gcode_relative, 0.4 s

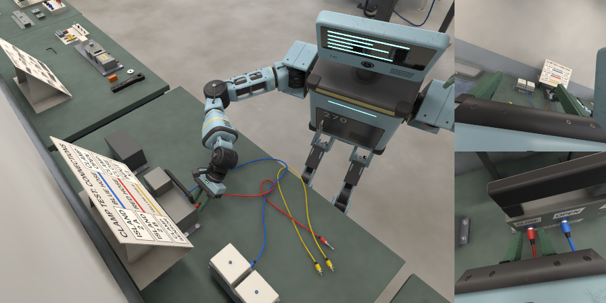R 664 -347 58, 63 -21 -75, -30 -95 1, 31. L 283 263 523, 92 -37 -7, -36 -92 17, 110. Base. Camera 1072 81 1025, -53 -37 -76, -53 85 -4

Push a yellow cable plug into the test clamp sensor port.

T1 G91 G1 X-12.0 Y15.0 Z31.5 A0.0 B0.0 C2.6 S31.4
